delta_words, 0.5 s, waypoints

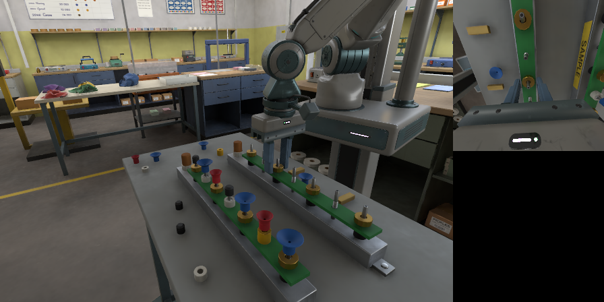R 103 257 506, -1 100 1, -87 0 -49, 33. Base. Camera 326, -1 40 92, 100 4 0

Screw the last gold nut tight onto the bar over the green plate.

R near 1 ccw 70 tipright 1 B500500500
